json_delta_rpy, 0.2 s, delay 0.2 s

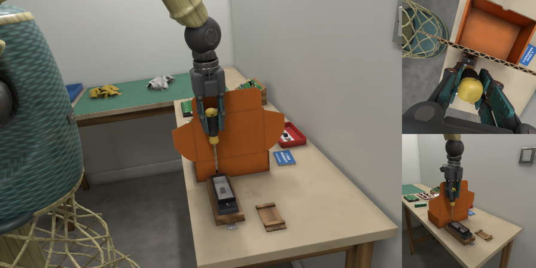R 564 -38 218, 0 5 -100, 100 0 0, 31. Camera 456 -809 549, 9 90 -42, 98 -15 -12

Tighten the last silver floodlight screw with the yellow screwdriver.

{"arm": {"position": {"x": 0.3, "y": -0.2, "z": -0.2}, "rotation": {"roll": -0.2, "pitch": -1.1, "yaw": 22.4}, "grip": 0.19}}
